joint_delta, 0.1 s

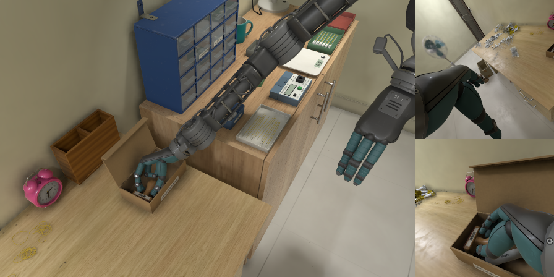R joints 26 32 -31 50 -9 -26 121, 673 -481 0, 62 25 -75, 37 -93 0, 25, tips 15 27 124, 23 66 125, 7 66 125, -10 40 65. L joints 79 18 -84 114 44 -98 90, 457 -47 315, 0 0 -100, -100 0 0, 96, tips 15 12 123, 21 -106 124, 4 -106 125, -13 -107 122. Torso joints 441. Base. Camera 950 38 786, -50 -49 -72, -70 72 -1

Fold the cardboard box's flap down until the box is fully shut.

R490542482578547452491501t500500500i500500500m500501500r500500501 L500499500499500500500500 B500500500
